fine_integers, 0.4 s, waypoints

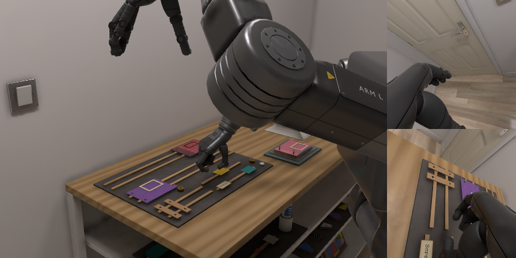R 372 -367 73, 0 -1 -100, 85 53 0, 19, tips 17 23 106, 17 70 107, 6 44 74, -10 40 66, -21 39 60. L 467 82 531, 0 0 -100, -100 0 0, 96, tips 15 12 123, 21 -106 124, 4 -106 125, -13 -107 122, -28 -104 102. Base. Camera 331 787 646, 8 -93 -35, -100 -9 0
37249,-36742,7262,15141,27400,-162,1873,1669,2325,10637,1699,7008,10730,617,4387,7421,-980,3990,6622,-2134,3883,5969,46718,8154,53055,22212,-22201,-28,9600,1506,1201,12308,2108,-10566,12423,399,-10620,12530,-1253,-10690,12154,-2814,-10437,10222,0,0,0

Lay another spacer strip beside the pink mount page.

46631,-26262,4222,10008,29781,-22,1931,1713,2349,10644,1701,7026,10725,617,4377,7362,-987,4000,6557,-2114,3877,5979,46818,8189,53013,22204,-22198,-9,9600,1506,1201,12308,2108,-10566,12423,399,-10620,12530,-1253,-10690,12154,-2814,-10437,10222,8,-3,1
